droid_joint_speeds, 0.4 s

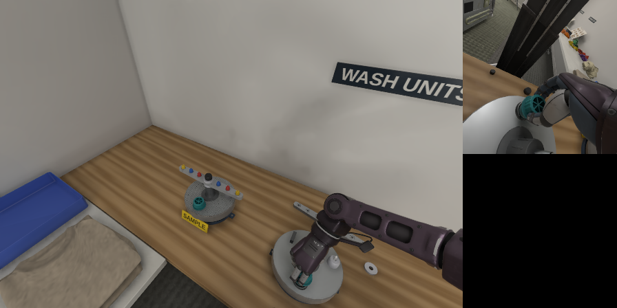R joints 81 15 -113 75 127 -73 -112, 409 -2 121, 0 0 -100, -94 35 0, 32, tips 13 15 105, 20 59 106, 5 60 105, -8 36 47, -18 35 43. Torso joints 763. Base. Camera 125 43 695, 66 40 -63, 52 -85 0

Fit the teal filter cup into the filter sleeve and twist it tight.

[-0.05, -0.02, 0.00, -0.06, -0.02, 0.01, -0.03, 0.78, 0.000, 0.000, 0.000, 0.000, 0.000, 0.000, 0.000, 0.000, 0.000, 0.000, 0.000, 0.000, 0.000, 0.000, 0.000, 0.000, 0.000, 0.000, 0.000]
